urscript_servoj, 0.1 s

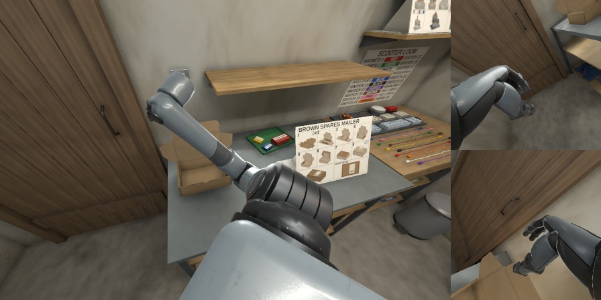R joints 20 36 8 127 18 -95 19, 561 -374 1131, 28 -18 -94, 95 -12 30, 67, tips 16 5 124, 27 89 125, 6 89 125, -13 40 67. L joints -28 84 12 134 82 -35 -6, 456 292 958, 13 -11 -99, -77 62 -17, 30, tips 17 -23 124, 26 -70 124, 6 -70 125, -13 -40 66. Torso joints 671. Base. Head -59 42. Camera 94 -71 1433, 39 -63 -67, -85 -52 0
servoj([0.3433, 0.6318, 0.1322, 2.2220, 0.3133, -1.6623, 0.3259]) # right
rq_move(77) # right
set_thumb([0.016, 0.005, 0.124]) # right
set_index([0.027, 0.089, 0.125]) # right
set_middle([0.006, 0.089, 0.125]) # right
set_ring([-0.013, 0.040, 0.067]) # right
servoj([-0.4893, 1.4707, 0.2043, 2.3464, 1.4327, -0.6137, -0.1083]) # left
rq_move(176) # left
set_thumb([0.017, -0.023, 0.124]) # left
set_index([0.026, -0.070, 0.124]) # left
set_middle([0.006, -0.070, 0.125]) # left
set_ring([-0.013, -0.040, 0.066]) # left
set_torso([0.671])
set_base([0.000, 0.000, 0.0000])
set_head([-1.0215, 0.7369])

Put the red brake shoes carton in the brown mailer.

servoj([0.2220, 0.6671, 0.2299, 2.2451, 0.3396, -1.6342, 0.2245]) # right
rq_move(76) # right
set_thumb([0.017, 0.004, 0.124]) # right
servoj([-0.4914, 1.4702, 0.2065, 2.3476, 1.4311, -0.6145, -0.1075]) # left
rq_move(175) # left
set_index([0.026, -0.069, 0.124]) # left
set_base([0.000, 0.000, 0.0001])
